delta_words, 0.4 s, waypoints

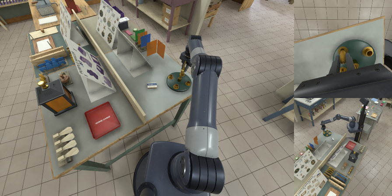R 283 648 676, -1 100 0, 57 1 -82, 19. Base. Camera 1590, 0 84 54, 100 0 0

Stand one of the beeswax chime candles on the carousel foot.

R down 11 close 3 B500500500
